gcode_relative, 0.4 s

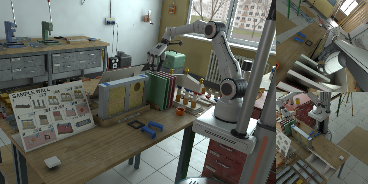R 634 -90 295, 0 0 -100, 11 99 0, 18, tips 21 47 177, 33 86 178, 9 86 178, -14 57 94, -30 56 84. Base. Camera -251 1315 759, 55 -75 -36, -78 -62 9

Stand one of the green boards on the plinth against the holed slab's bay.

G91 G1 X0.9 Y0.8 Z-11.4 A0.0 B0.0 C0.0 S17.6
